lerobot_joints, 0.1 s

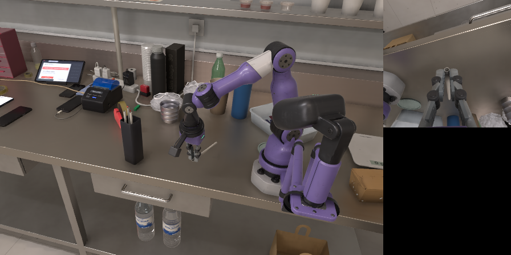R joints -29 13 111 21 63 -66, 256 81 108, -4 -21 -98, 97 -23 1, 7. Camera 118 734 641, 19 -82 -54, -97 -24 3
{"j1.pos": -28.9, "j2.pos": 12.5, "j3.pos": 111.3, "j4.pos": 21.0, "j5.pos": 62.7, "j6.pos": -65.9, "grip.pos": 8}

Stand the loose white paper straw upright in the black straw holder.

{"j1.pos": -28.4, "j2.pos": 12.2, "j3.pos": 110.8, "j4.pos": 20.9, "j5.pos": 63.4, "j6.pos": -66.0, "grip.pos": 7}
